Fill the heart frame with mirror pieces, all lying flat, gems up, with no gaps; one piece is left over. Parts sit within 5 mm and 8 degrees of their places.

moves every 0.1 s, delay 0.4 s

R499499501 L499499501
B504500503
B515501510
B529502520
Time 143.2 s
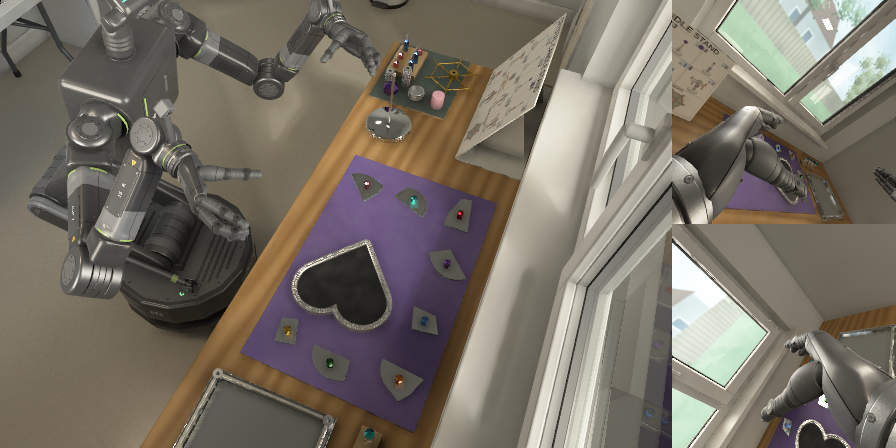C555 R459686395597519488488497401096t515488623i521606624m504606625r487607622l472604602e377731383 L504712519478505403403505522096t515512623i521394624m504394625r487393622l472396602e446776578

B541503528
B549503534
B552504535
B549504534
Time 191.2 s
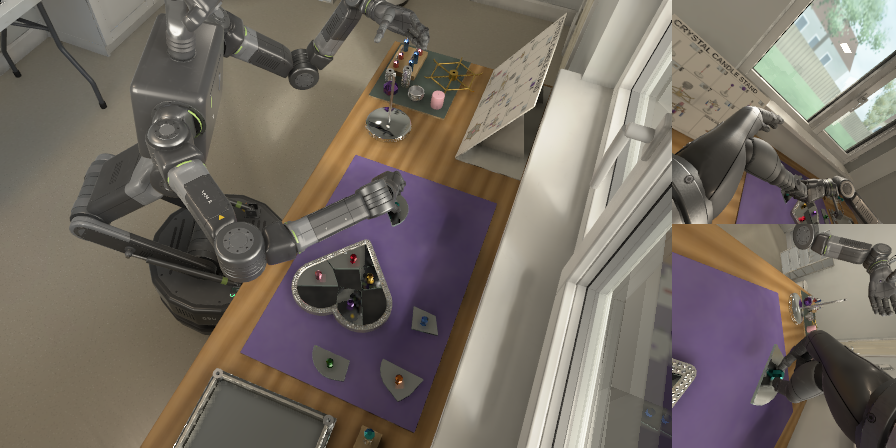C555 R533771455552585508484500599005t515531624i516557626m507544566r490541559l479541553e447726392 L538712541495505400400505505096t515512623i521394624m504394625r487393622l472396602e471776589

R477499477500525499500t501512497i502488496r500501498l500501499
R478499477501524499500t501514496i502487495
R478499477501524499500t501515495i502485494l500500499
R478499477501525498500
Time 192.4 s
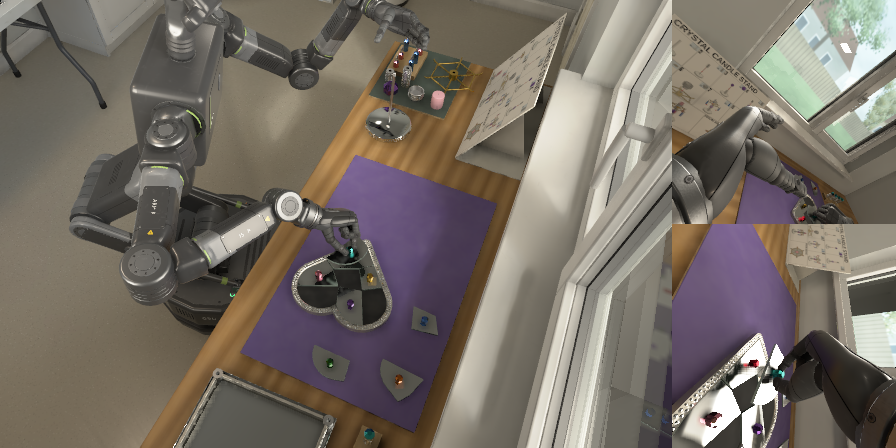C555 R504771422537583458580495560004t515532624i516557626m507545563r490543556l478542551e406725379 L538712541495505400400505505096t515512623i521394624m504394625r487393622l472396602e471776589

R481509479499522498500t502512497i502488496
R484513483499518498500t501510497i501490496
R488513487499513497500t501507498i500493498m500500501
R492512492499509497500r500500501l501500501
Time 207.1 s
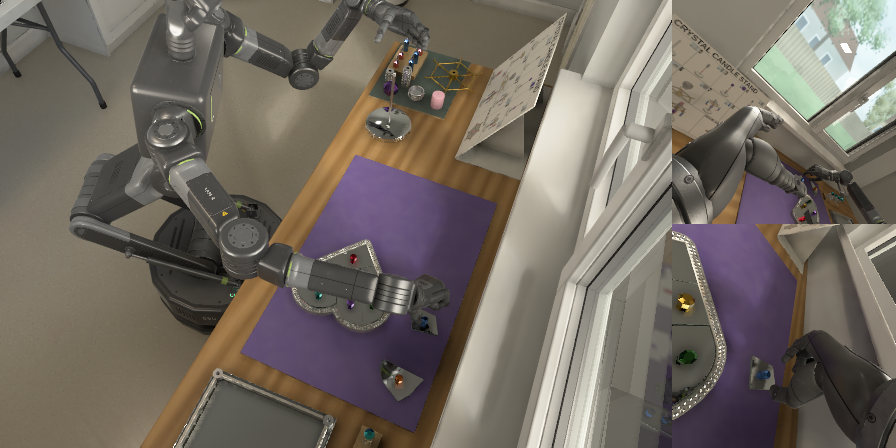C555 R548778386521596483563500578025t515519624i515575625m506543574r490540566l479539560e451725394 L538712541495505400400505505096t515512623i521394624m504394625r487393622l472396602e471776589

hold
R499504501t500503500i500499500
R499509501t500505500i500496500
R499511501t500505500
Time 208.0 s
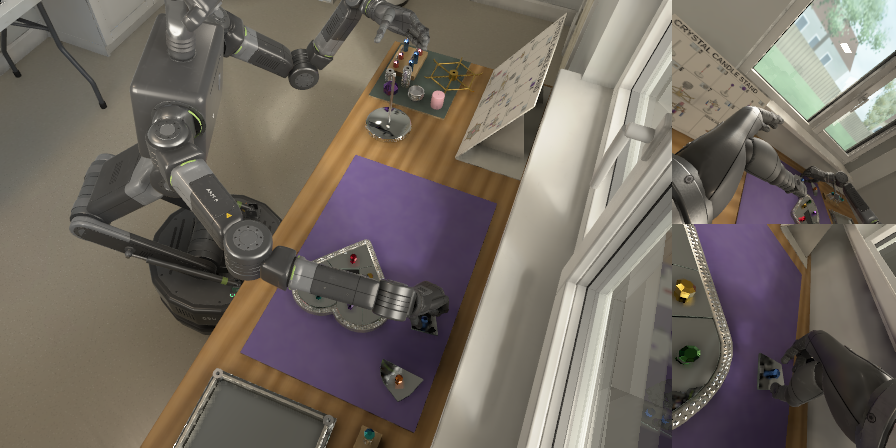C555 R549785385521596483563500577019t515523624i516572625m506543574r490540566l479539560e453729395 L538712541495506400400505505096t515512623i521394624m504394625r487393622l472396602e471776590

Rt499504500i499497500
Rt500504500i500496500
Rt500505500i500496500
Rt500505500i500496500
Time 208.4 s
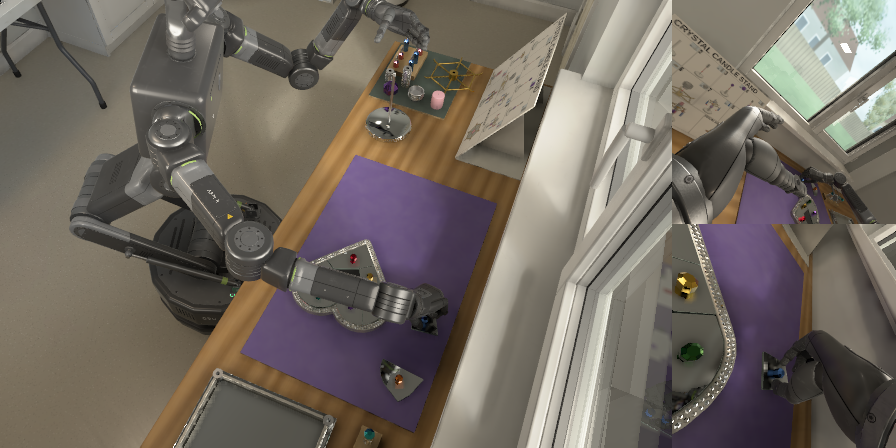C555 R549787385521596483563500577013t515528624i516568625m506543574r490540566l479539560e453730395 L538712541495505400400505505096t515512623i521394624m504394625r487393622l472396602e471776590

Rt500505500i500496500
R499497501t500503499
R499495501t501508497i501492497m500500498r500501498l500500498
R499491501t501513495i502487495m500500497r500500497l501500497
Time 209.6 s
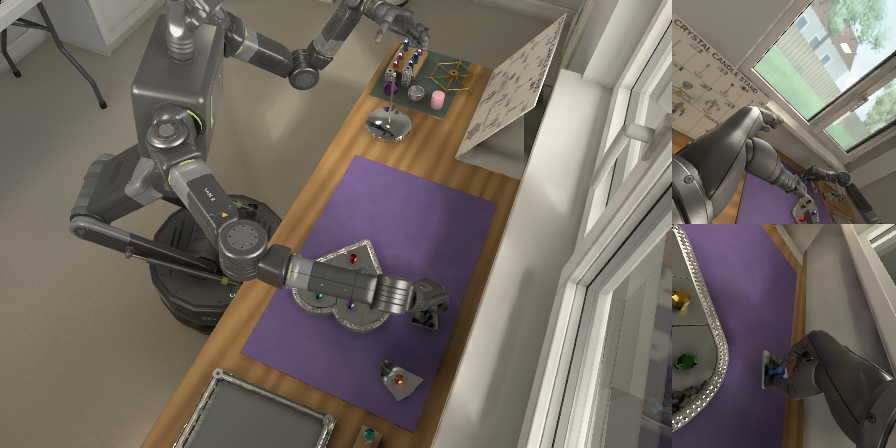C555 R548780386520596481568500574003t515536624i515562625m506544570r490540561l479540555e450725393 L538712541495505400400505505096t515512623i521394624m504394625r487393622l472396602e471776590

R487495510501526501500m500500497l500501498
R487497510502526500500e492489497
R487498510502526500500m500501498r499501499
R487498510502526500500
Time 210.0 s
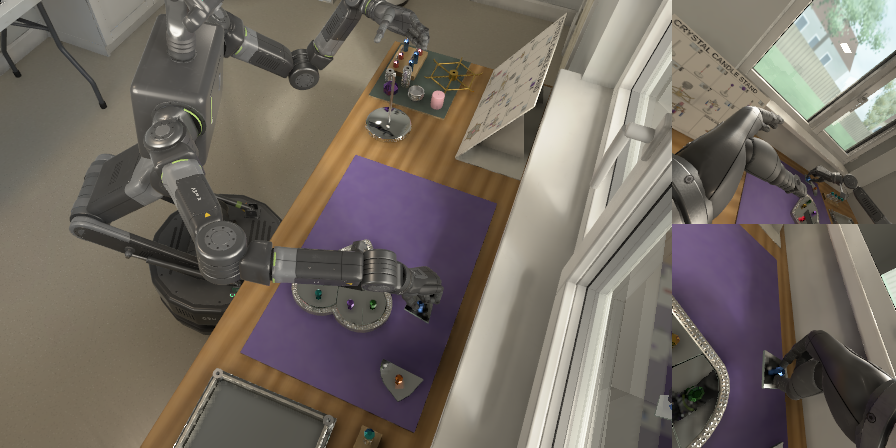C555 R544773389513597478586500552003t515536624i515562625m507544566r490540559l479540553e441719388 L538712541495505400400505505096t515512623i521394624m504394625r487393622l472396602e471776590

R487498510501527500500t502513496r499501499l500501499
R487498509501527500500
R487498509501526500500
R487498509502526500500
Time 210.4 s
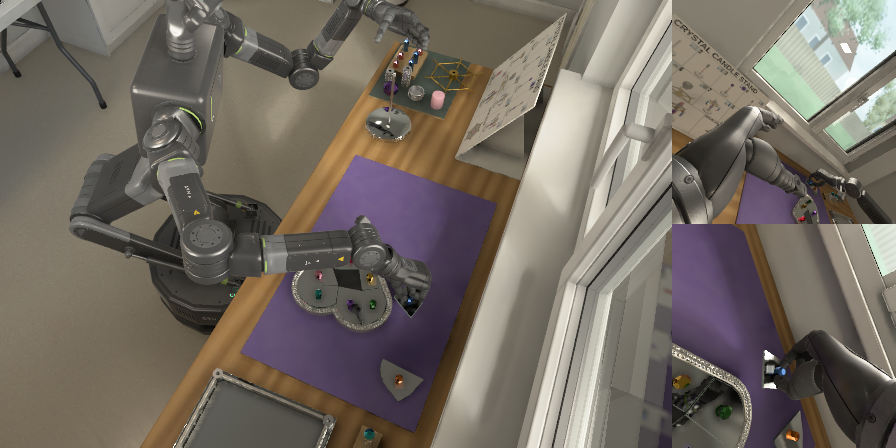C555 R538772393504597477599500516003t515536624i515562625m507544563r490541557l478541551e436715386 L538712541495505400400505505096t515512623i521394624m504394625r487393622l472396602e471776590

R487498509502526499500e510495505
R486499509501526499500e511493506
R486498509501526500500
R486498509501526500500
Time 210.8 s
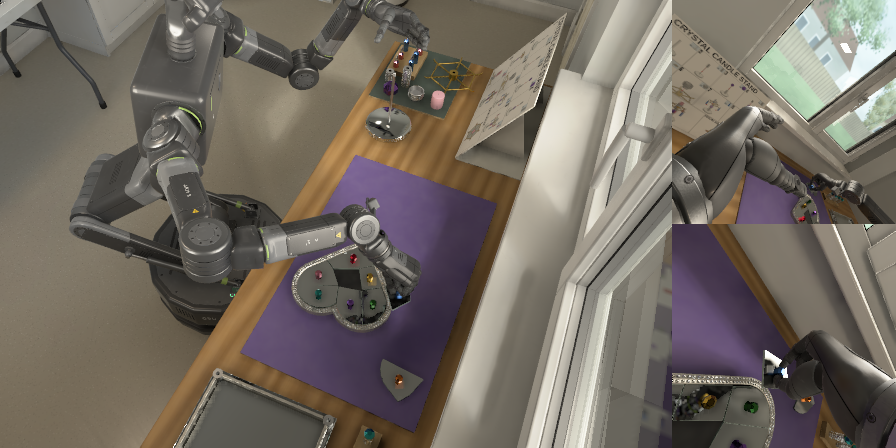C555 R532772396495598479598500478003t515535624i515562625m507545563r490542556l478542551e436714386 L538712541495505400400505505096t515512623i521394624m504394625r487393622l472396602e471776589

R486499509501526499500
R486499509501526499500
R487498509501526499500
R486498509501526499500e514496509
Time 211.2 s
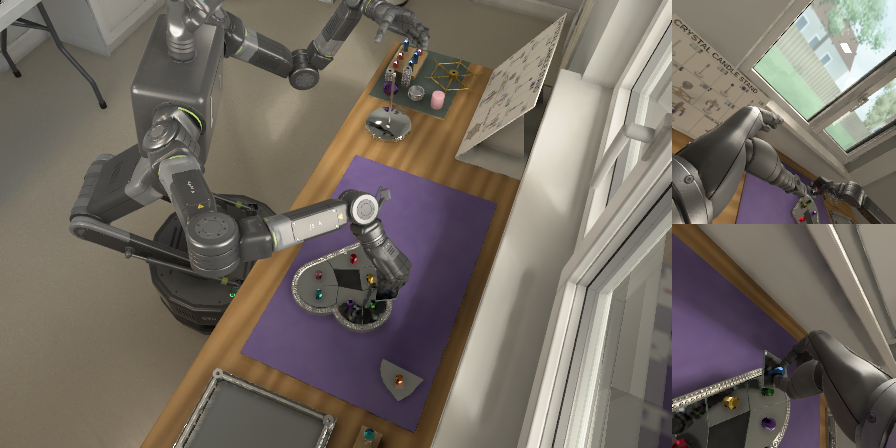C555 R527772400489598484582500443003t515535624i515562625m507545563r490542556l478542551e440712388 L538712541495505400400505505096t515512623i521394624m504394625r487393622l472396602e471776589

R486499509500526500500e513495509
R486498509500526499500e513497509
R485499509500525499500e512500508
R485498509501525499500e510499507
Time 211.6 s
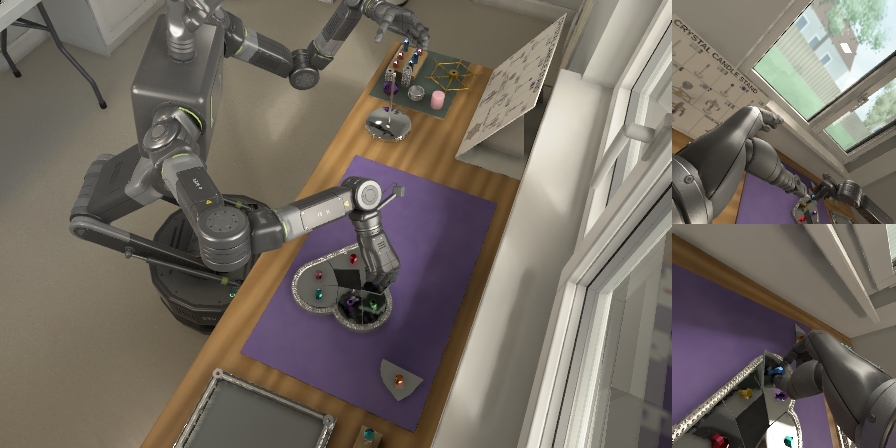C555 R521772403486599490555500416003t515535624i515562625m507545563r490542556l478542551e445711391 L538712541495505400400505505096t515512623i521394624m504394625r487393622l472396602e471776590

R485499509501526499500
R486499509500526499500e509498507
R486502508499524499500e509494508
R487506507499523499500e507497506
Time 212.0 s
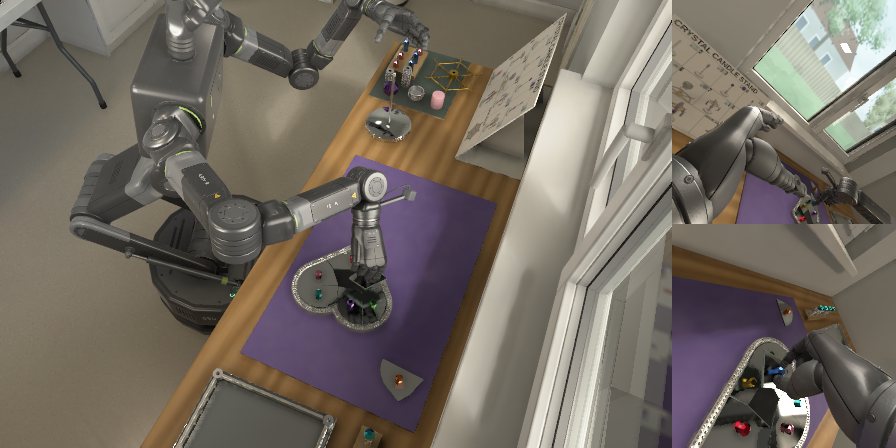C555 R515772407485599497520500402003t515535624i515562625m507545563r490542556l478542551e449710394 L538712541495505400400505505096t515512623i521394624m504394625r487393622l472396602e471776589

R489510507500519499500e508500506
R492511505500514499500e506499505
R495510503500509500500e505501504
R496510502500505500500e503502502
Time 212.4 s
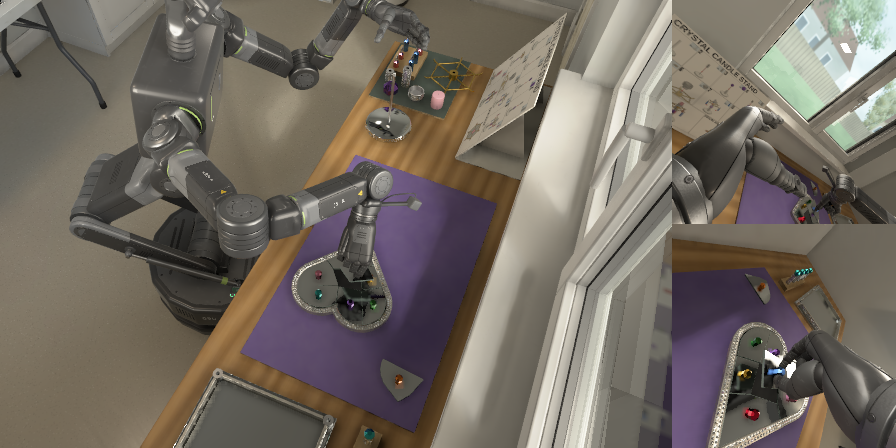C555 R509772411487599502482500402003t515535624i515562625m507545563r490542556l478542551e453709397 L538712541495505400400505505096t515512623i521394624m504394625r487393622l472396602e471776589

R498509502
R499506501
R499503500
hold
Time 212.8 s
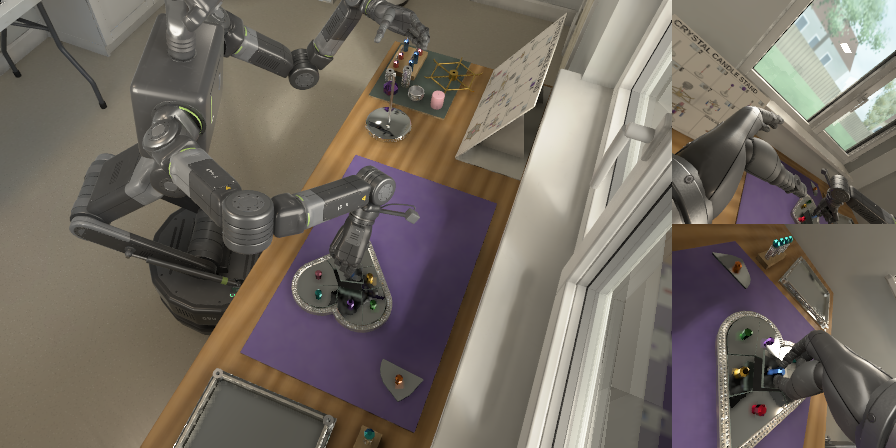C555 R506777413488599505461500408003t515535624i515562625m507545563r490542556l478542551e455709399 L538712541495506400400505505096t515512623i521394624m504394625r487393622l472396602e471776590

hold
hold
R500501501500499500500
R500503501500497501500
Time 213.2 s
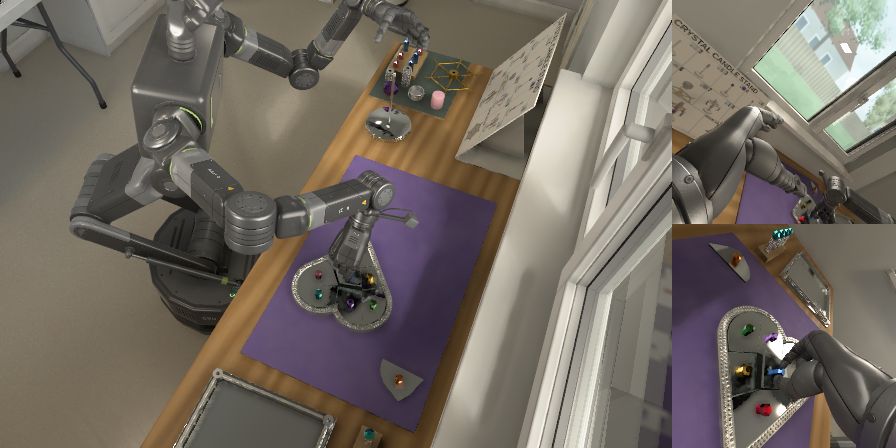C555 R505781413489599505459500409003t515535624i515562625m507545563r490542556l478542551e455710399 L538712541495505400400505505096t515512623i521394624m504394625r487393622l472396602e471776589

R500504501
R499504501
R497503502t500513496r500501500
R496501502
R497500501501500503500
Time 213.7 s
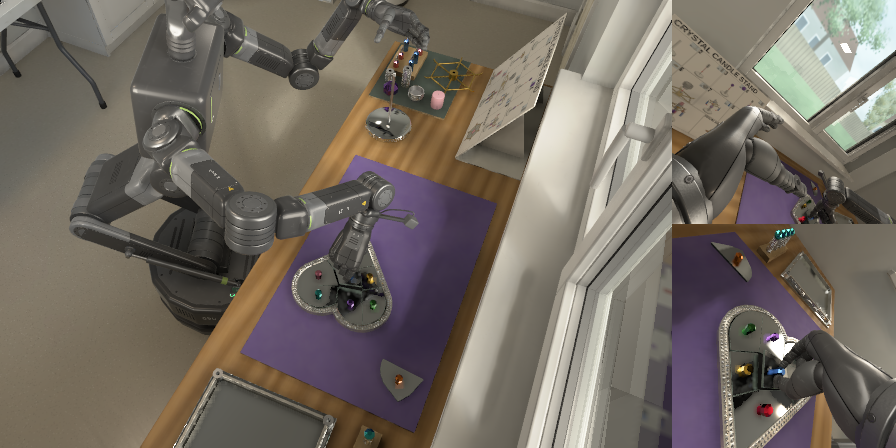C555 R506782413488599505461500408003t515535624i515562625m507545563r490542556l478542551e456710399 L538712541495505400400505505096t515512623i521394624m504394625r487393622l472396602e471776590

R500501501503500506500
R502503500504500508500
R502503499504500508500
R501502500502500506500
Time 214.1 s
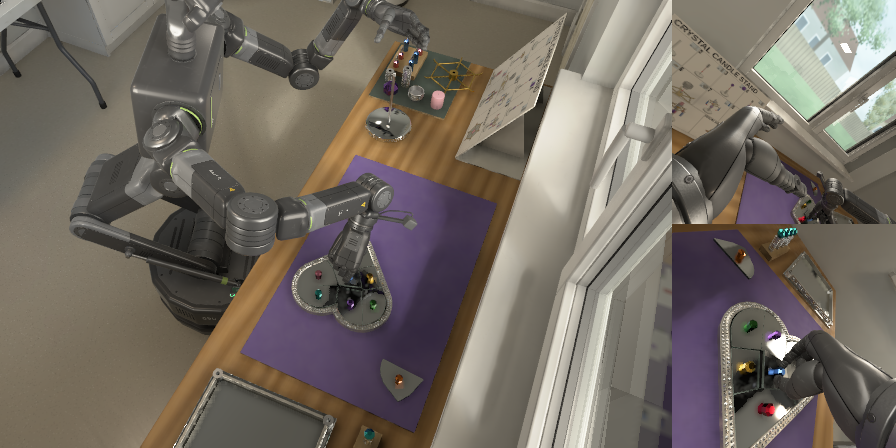C555 R505783413488599504462499408003t515535624i515562625m507545563r490543556l478542551e456711399 L538712541495505400400505505096t515512623i521394624m504394625r487393622l472396602e471776590

R500501500501500503500
hold
hold
hold
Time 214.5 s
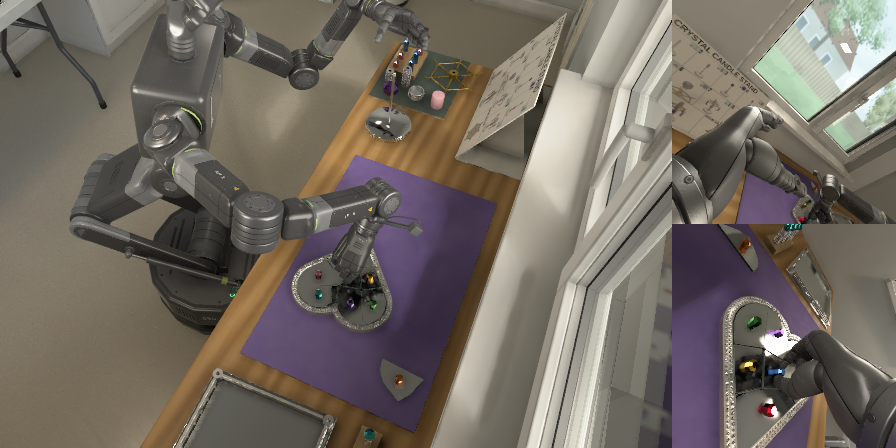C555 R505785413477597510462500408003t515535624i515562625m507545563r490543556l478542551e459712401 L538712541495505400400505505096t515512623i521394624m504394625r487393622l472396602e471776590

Rt501507498i501493498
R499501500t501500500i500499500
R499500500t500499500i500501500
R499498501t500498500i500502500
R499493501t500498500i500502500
R499486501500499500500t500497500i500502500
R498480502500498500500t500489500i500508500m500499504r500500503l500499503
R497478506500497500500t501484500i500514500m500499506r500499504
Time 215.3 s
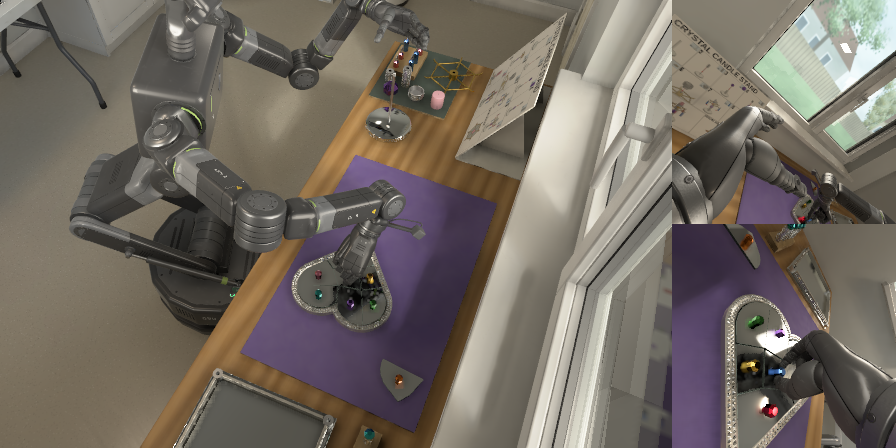C555 R505785413474596510462500408005t514534624i515563625m507545563r490543556l478542551e460713402 L538712541495505400400505505096t515512623i521394624m504394625r487393622l472396602e471776589

R495479512500493500500t501481500i500518500m500500506r500497505l501498506
R493482519500488500500t501485500i500514500m500500506r500498505l501499503e498486502
R489488526500483500500t500491500i500506500m500500505r500500504e501481506
R487492533500479500500m500499504r500501503l500500502e502482507
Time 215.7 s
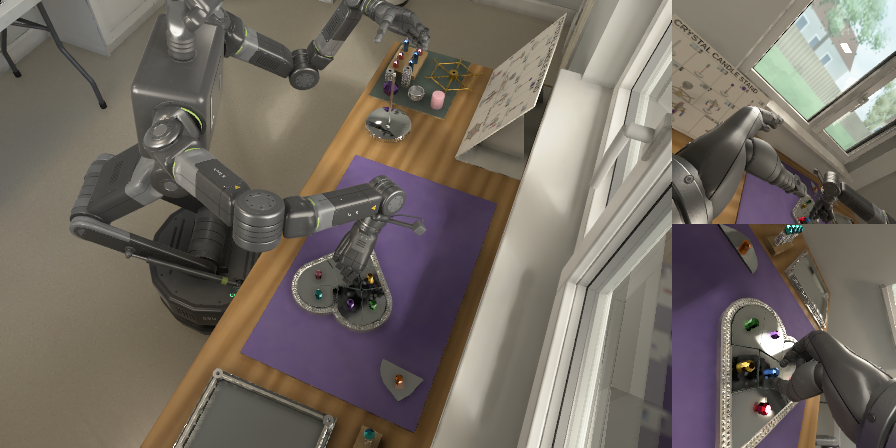C555 R505781413474596510463500407011t514530624i515567625m507545564r490543557l478541551e459711401 L538712541495505400400505505096t515512623i521394624m504394625r487393622l472396602e471776589

R485490538500476500500r500500502e503485509
R484485540500475500500r500500502e503485509
R484478541500474501500l500500502e503479512
R484472540500474501500r500500501e501470516
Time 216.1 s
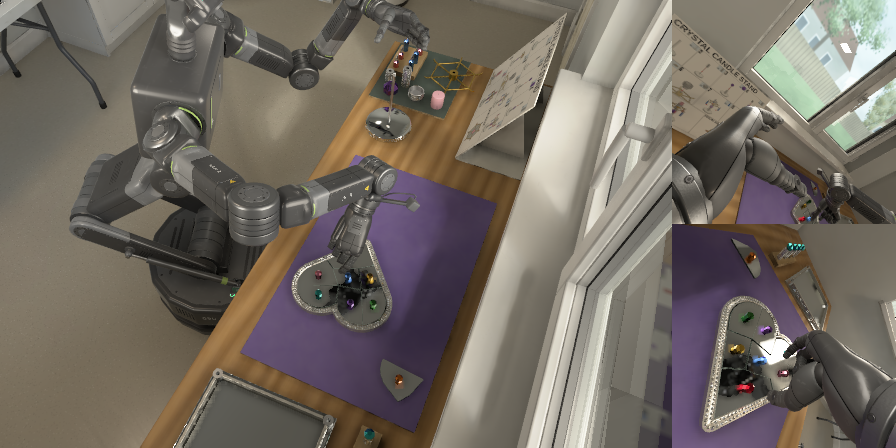C555 R502774421473596506479500402039t515510625i515585625m507544572r490540563l479540556e457705402 L538712541495505400400505505096t515512623i521394624m504394625r487393622l472396602e471776590

R483470541500474500500l501500501e500469518
R483471540501474500500e497467521
R484472538501475501500e495468519
R485473534500478501500e494470520
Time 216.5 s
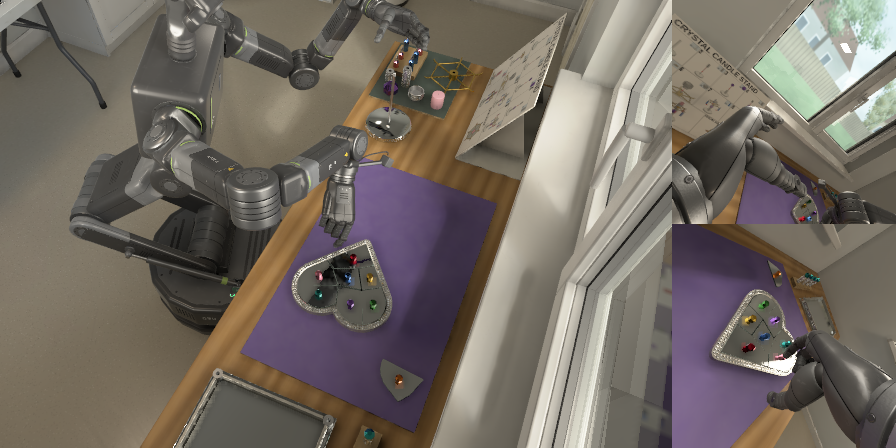C555 R496768437473596495516500401040t515509625i515584625m507543574r490541565l478539558e458697406 L538712541495505400400505505096t515512623i521394624m504394625r487393622l472396602e471776590

R487478528500482500500e493474518
R491483522501486500500e493481513
R494489514501491500500
R496494507500495500500
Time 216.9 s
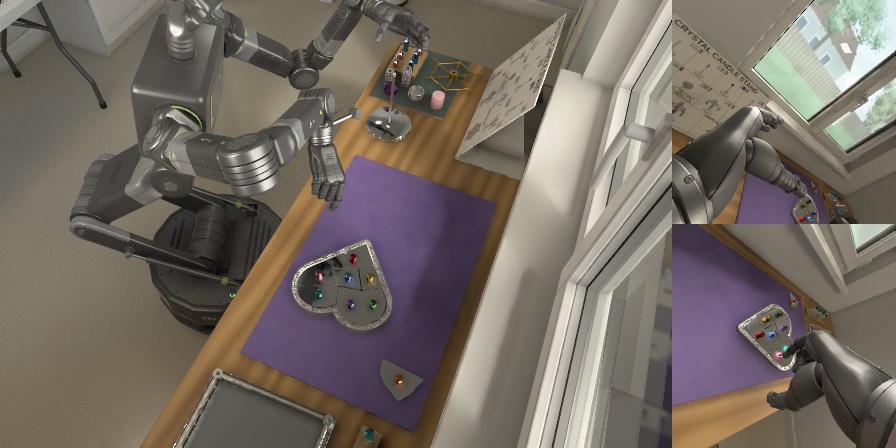C555 R489756453476596485552500414040t515509625i515584625m507543574r490541566l479539559e457683414 L538712541495505400400505505096t515512623i521394624m504394625r487393622l472396602e471776589

R498497503
hold
hold
hold
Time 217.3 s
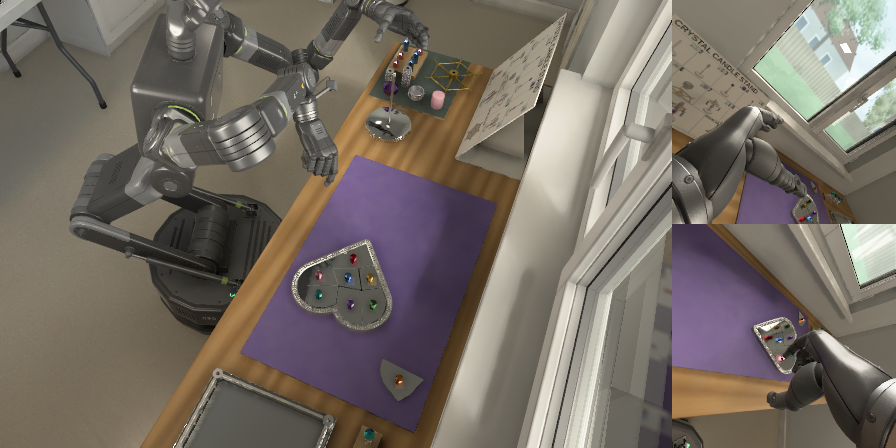C555 R486748463480596480569500428040t515509625i515584625m507543574r490541566l479539559e454675420 L538712541495505400400505505096t515512623i521394624m504394625r487393622l472396602e471776589

hold
hold
R499500499
hold
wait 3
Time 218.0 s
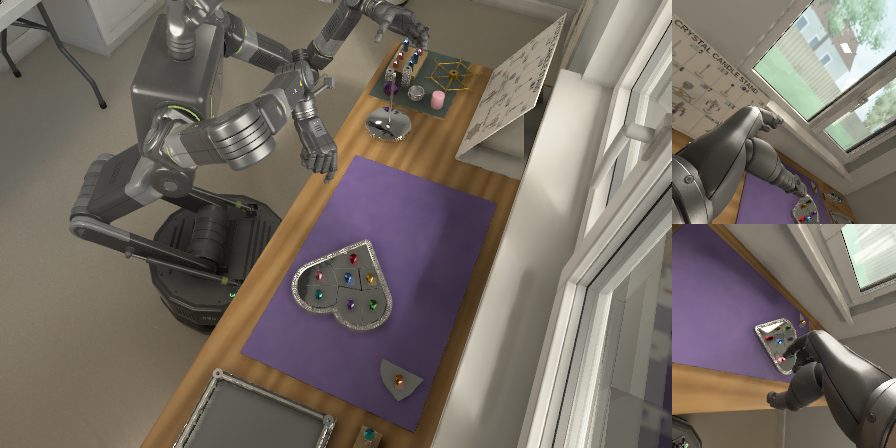C555 R485748464480596480570500429040t515509625i515584625m507543574r490541566l479539559e454674421 L538712541495505400400505505096t515512623i521394624m504394625r487393622l472396602e471776590

hold
hold
hold
hold
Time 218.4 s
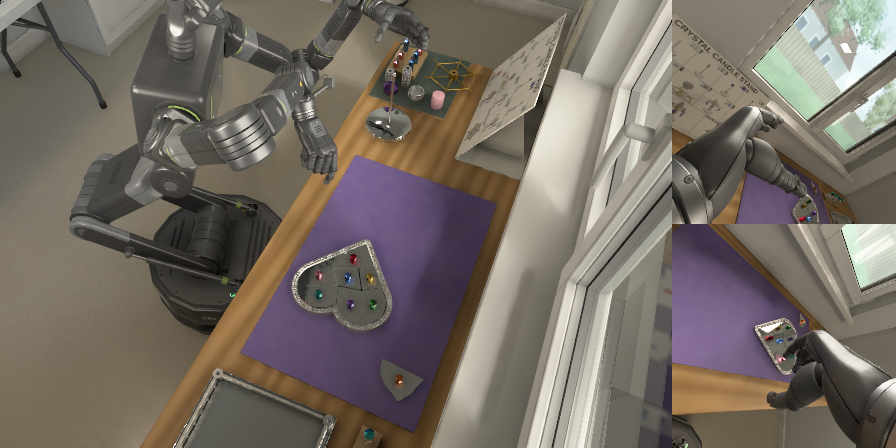C555 R485748463480596480570500429040t515509625i515584625m507543574r490541566l479539559e454674420 L538712541495505400400505505096t515512623i521394624m504394625r487393622l472396602e471776590

hold
hold
hold
hold
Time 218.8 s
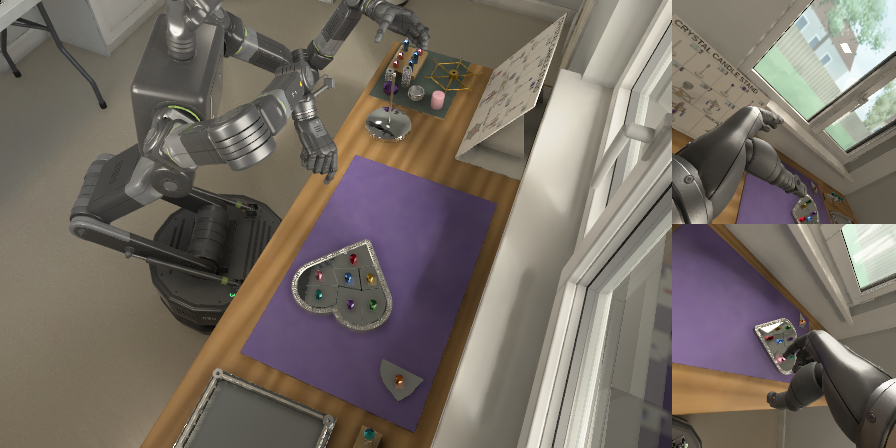C555 R485748463480596480570500429040t515509625i515584625m507543574r490541566l479539559e454674420 L538712541495505400400505505096t515512623i521394624m504394625r487393622l472396602e471776590

done
